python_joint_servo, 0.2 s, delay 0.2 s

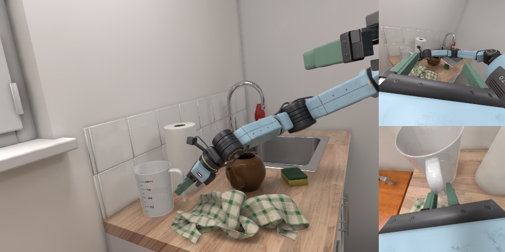R joints 53 44 -61 79 -159 58 64, 652 -376 73, 72 -26 -64, -35 -94 0, 22. L joints 47 25 -12 109 -71 75 -25, 421 79 412, 0 -100 -7, -100 0 7, 110. Torso joints 385. Camera 649 358 403, -7 -98 -18, -99 9 -12
right.servo_j([0.932, 0.763, -1.067, 1.379, -2.776, 1.007, 1.119])
right.gripper.move(0.022)
left.servo_j([0.818, 0.444, -0.211, 1.908, -1.234, 1.306, -0.444])
left.gripper.move(0.110)
torso.move(0.385)

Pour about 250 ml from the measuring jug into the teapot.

right.servo_j([0.953, 0.776, -1.056, 1.409, -2.752, 1.040, 1.101])
right.gripper.move(0.000)
left.servo_j([0.817, 0.445, -0.210, 1.911, -1.234, 1.306, -0.443])
